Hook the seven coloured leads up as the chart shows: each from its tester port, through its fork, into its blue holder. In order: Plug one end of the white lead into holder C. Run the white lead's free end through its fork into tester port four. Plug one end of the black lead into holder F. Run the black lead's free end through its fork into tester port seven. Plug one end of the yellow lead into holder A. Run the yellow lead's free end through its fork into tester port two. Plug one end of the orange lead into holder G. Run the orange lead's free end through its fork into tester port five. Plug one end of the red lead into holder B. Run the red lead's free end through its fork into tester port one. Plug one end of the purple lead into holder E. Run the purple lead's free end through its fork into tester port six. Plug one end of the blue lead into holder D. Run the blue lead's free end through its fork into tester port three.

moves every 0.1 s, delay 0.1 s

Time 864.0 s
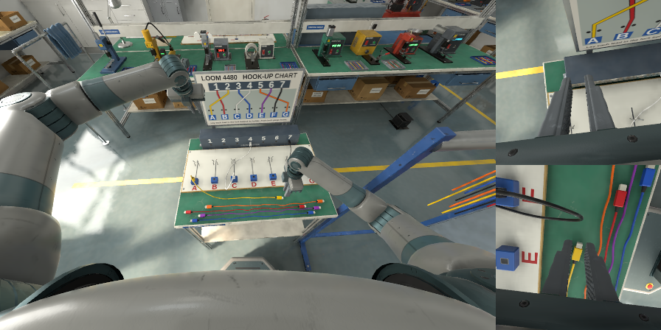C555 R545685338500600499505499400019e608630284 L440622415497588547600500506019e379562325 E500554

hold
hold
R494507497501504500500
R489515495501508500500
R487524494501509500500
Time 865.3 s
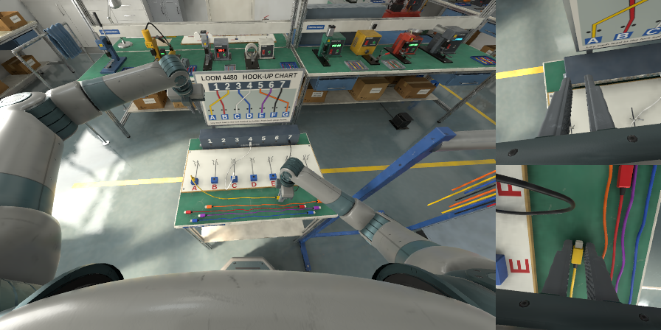C555 R540698337500600500493500400019e603636279 L440622415497588547600500506019e379562325 E500554

R500499499500500500481 L500499499500500499513
hold
hold
hold
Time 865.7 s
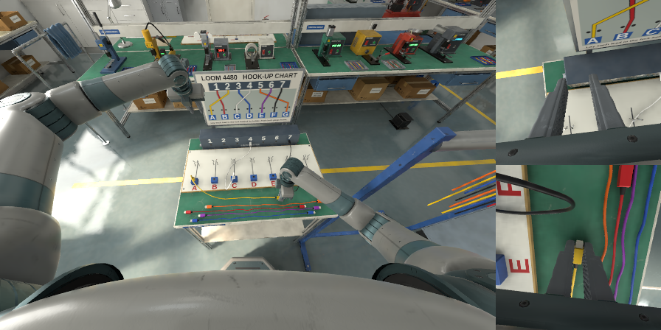C555 R540698337500600500493500400013e603636279 L440622415498588547600500506032e379562325 E500554

R500494499e502496505 L501499495
R499484499 L502501489501500499500
R494471499502497502500 L503504480501500497500
R484461498504491505500 L504508471501500495500
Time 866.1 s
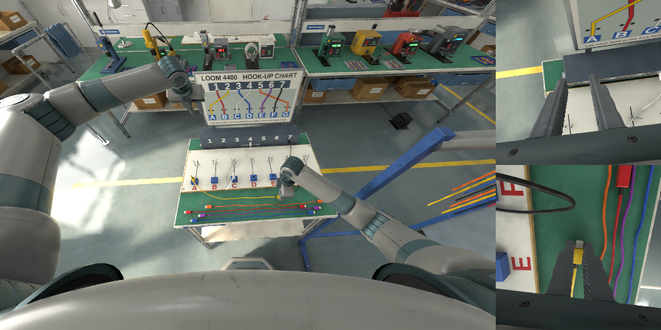C555 R539694337500600501494501400013e603635280 L440623412499588547600498505032e376563323 E500554

R474454497508484508500 L505510463501500493500
R465451497512478512500 L507512457501500492500
R458452497514474514500e509491505 L507513453501500491500e474513476
R455455497515472516500e509491506 L508514451501500491500e474512474
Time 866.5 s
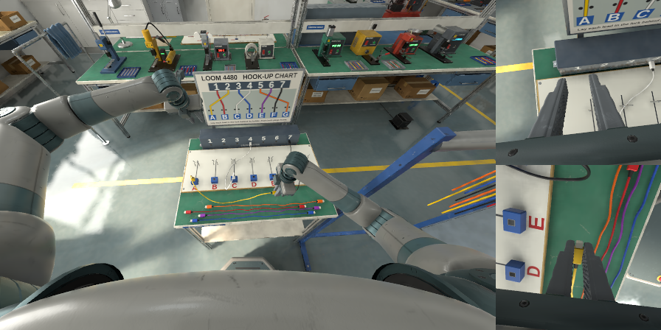C555 R529678337486598512516514402013e606632282 L442627398507587548599489506032e368567316 E500554

R452460499515471516500 L508514451501500491500
R450466501515471516500 L508514451501500490500
R447472504515471517500 L508514452501500490500
R445479506515471517500 L508514452501500490500
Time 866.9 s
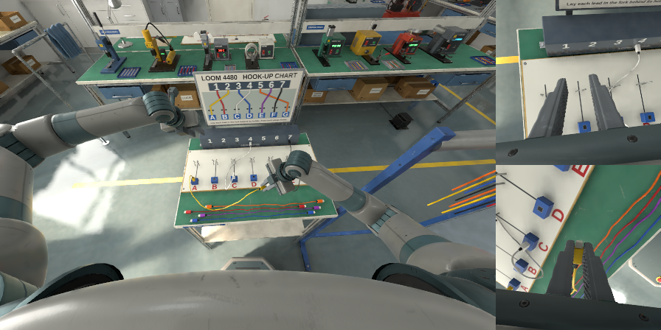C555 R514667337466592520541533415013e607631284 L444631384515585550598480506032e361570309 E500554

R443485508516472517500 L508514451501500491500
R442490510516472517500 L508514451501500491500e482511472
R441494511516472517500 L508514451500500491500
R441495512516472517500e483498516 L508514451500500491500
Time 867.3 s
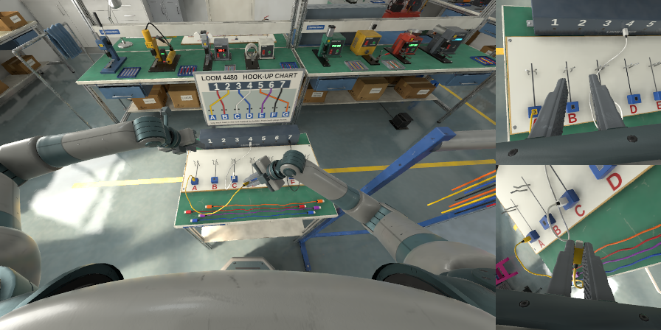C555 R494662341443579520557556441013e604631286 L446637368524583551595469506032e354576299 E500554

R441495512516472516500e479497520 L509514452501501491500
R441494512516472516500e474496524 L509514452501501491500
R443494511515472516500e468497525 L508513452501500490500
R446495511514474515500e464497525 L508513452501500490500
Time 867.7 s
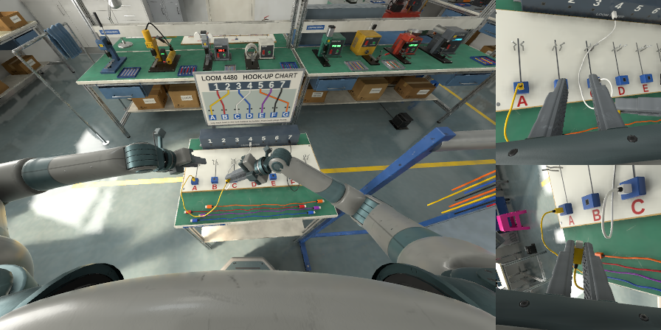C555 R471660346422562508559578478013e595631295 L449642349534578552590457505032e347580286 E500554

R454496510512478513500 L509515458501500492500
R464496507510483510500 L512519469501500494500
R478497504507489507500 L513520482
R490498502 L512517492
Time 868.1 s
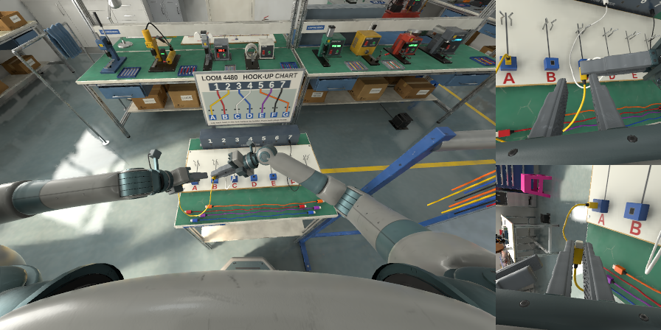C554 R457659349414551497551586501013e584630301 L453649338540575553587450505032e345586278 E500554

L509511498
R500499499
hold
L501500499
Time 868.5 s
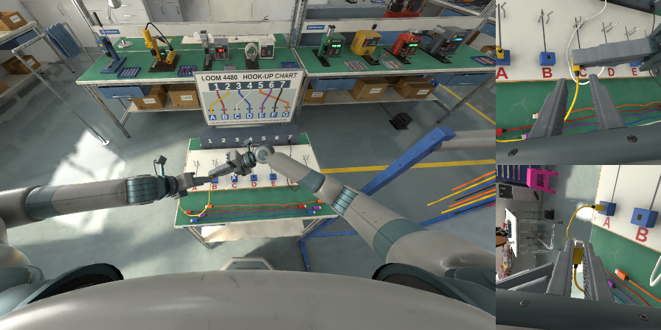C555 R456659349413550496550587503013e583630301 L454652337540575553586450505032e346589279 E500554

hold
hold
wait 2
R502499499
R503499499
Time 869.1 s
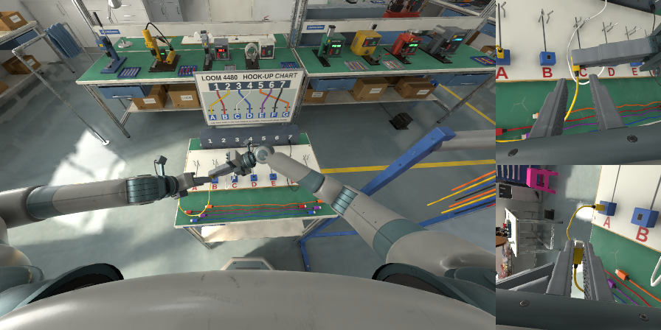C555 R456659349413550496550587503013e583630301 L454652337540575553586450505032e347589279 E500554

hold
hold
hold
L504505503
L507511508499499500500
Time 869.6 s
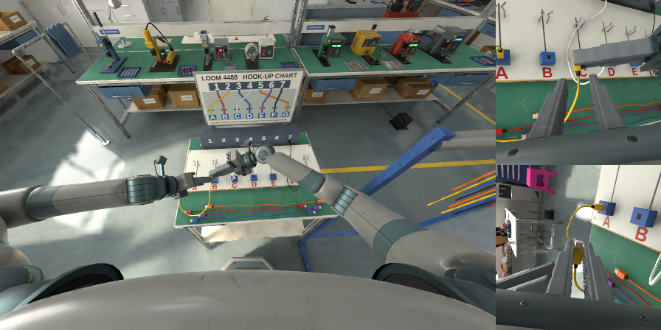C555 R457659349413550496550587503013e583630301 L454652338540575553586450505032e347589279 E500554

L510516511
L512517512
L510516511
L509513508
